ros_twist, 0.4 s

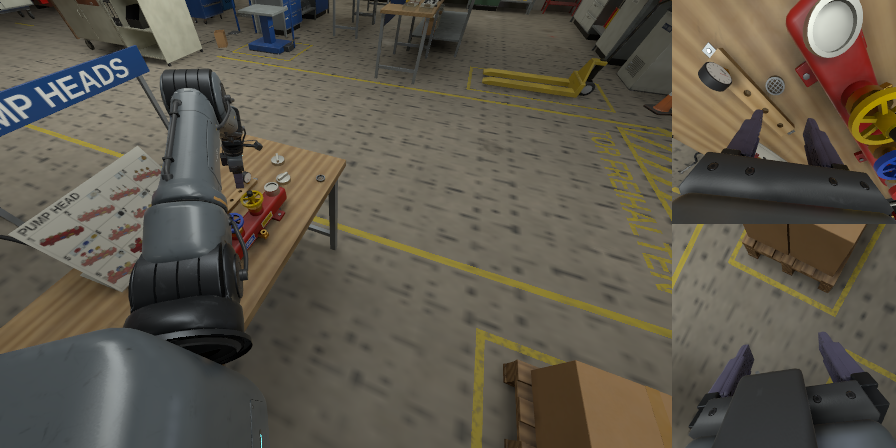R 349 -219 848, 48 0 -88, 0 -100 0, 94. L 4 864 967, -15 -2 -99, 7 -100 1, 58. Base. Head 75 52. Camera 180 73 1594, 16 60 -78, 96 -26 0

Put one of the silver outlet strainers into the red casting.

right_twist: {linear: {x: 0.000, y: 0.000, z: 0.000}, angular: {x: 0.00, y: 0.00, z: 0.00}}
right_gripper: {position: 0.094}
left_twist: {linear: {x: -0.015, y: 0.056, z: -0.183}, angular: {x: 0.00, y: -0.01, z: -1.33}}
left_gripper: {position: 0.058}
cmd_vel: {linear: {x: 0.000, y: 0.000}, angular: {z: 0.000}}
head: {pan: 0.00, tilt: 0.00}
